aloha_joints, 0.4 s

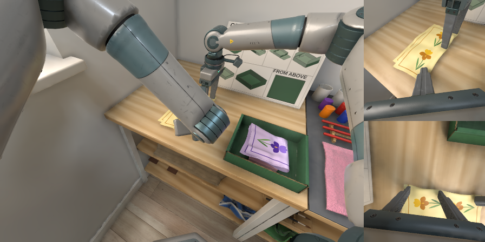R joints 109 35 -114 91 -74 78 2, 655 -227 18, -1 0 -100, -75 66 1, 87. L joints 123 -12 -120 120 -113 71 -40, 525 -111 18, 67 0 -74, 2 -100 1, 0. Torso joints 499. Base. Head -10 45. Camera 135 -16 446, 69 -12 -71, -17 -98 0
[2.150, -0.214, -2.096, 2.094, -1.973, 1.243, -0.702, 0.00, 1.906, 0.613, -1.986, 1.586, -1.288, 1.366, 0.037, 0.68, 0.499, 0.000, 0.000, 0.000, -0.174, 0.784]

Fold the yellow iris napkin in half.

[2.145, -0.214, -2.099, 2.091, -1.973, 1.239, -0.705, 0.00, 1.902, 0.616, -1.987, 1.586, -1.290, 1.363, 0.035, 0.70, 0.498, 0.000, 0.000, 0.000, -0.173, 0.784]
